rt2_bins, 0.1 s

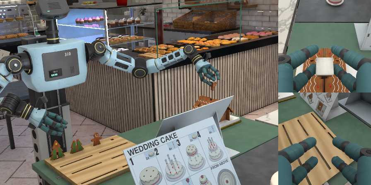R 512 -220 198, 45 72 -53, 84 -54 0, 24, tips 19 -20 131, 19 20 131, -19 20 131, -19 -20 131. L 553 655 228, 76 0 -65, 0 -100 0, 19, tips 18 18 131, 19 -17 131, -19 -18 131, -19 19 131. Base. Camera 1825 -825 736, -76 59 -28, 62 78 -5

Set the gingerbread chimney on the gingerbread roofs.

0 128 128 128 128 128 128 199 128 128 128 128 128 128 128 128 128 128 128 128 127 128 120 128 128 128 211 128 128 128 128 128 128 128 129 128 128 127 128 128 128 128
